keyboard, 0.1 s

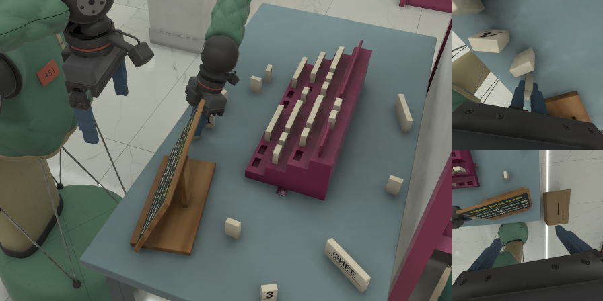R -188 516 609, 0 100 0, -24 0 -97, 110. L -75 847 931, -30 94 -18, 52 0 -85, 13. Base. Camera 877, 0 70 71, 100 0 0

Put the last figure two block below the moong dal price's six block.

L> d1 r10 x13
